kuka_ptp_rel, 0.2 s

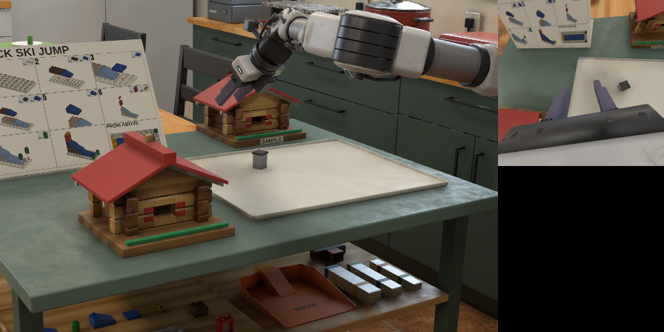R joints -71 103 91 111 112 52 -52, 847 120 194, 71 -1 -70, -1 -100 1, 47. Torso joints 637. Base. Camera -302 1371 545, 63 -72 -28, -75 -66 2

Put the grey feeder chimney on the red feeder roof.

PTP_REL {A1 5.50, A2 -2.06, A3 2.77, A4 0.63, A5 7.50, A6 3.31, A7 -9.04}
